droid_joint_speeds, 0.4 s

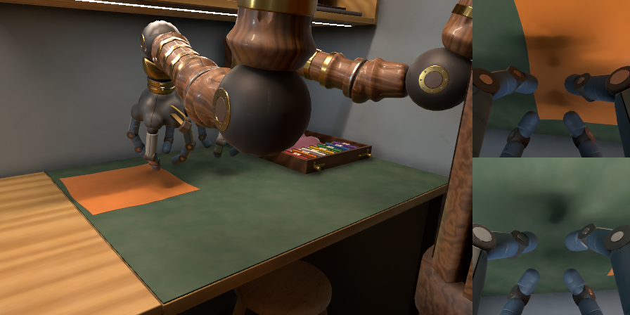R joints -34 14 10 89 -3 -83 -32, 673 36 64, 31 12 -94, 52 81 27, 50, tips 0 -35 179, 35 0 179, 0 35 179, -35 0 179. L joints 19 2 -20 104 5 -85 -34, 643 211 64, 34 -8 -94, -75 58 -32, 50, tips 0 35 179, 35 0 179, 0 -35 179, -35 0 179. Torso joints 528. Base. Camera -223 471 324, 85 -46 -28, -47 -88 3

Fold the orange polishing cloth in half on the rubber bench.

[-0.12, 0.41, -0.08, -0.61, 0.04, -0.13, 0.22, 0.70, 0.000, -0.007, 0.000, 0.007, 0.000, 0.000, 0.000, 0.008, 0.000, -0.006, 0.000, 0.000, 0.16, 0.23, 0.18, -0.28, 0.18, -0.31, -0.29, 0.70, 0.000, 0.009, 0.000, 0.010, 0.000, 0.000, 0.000, -0.006, 0.000, -0.009, 0.000, 0.000, 0.000, 0.000, 0.000, 0.000]
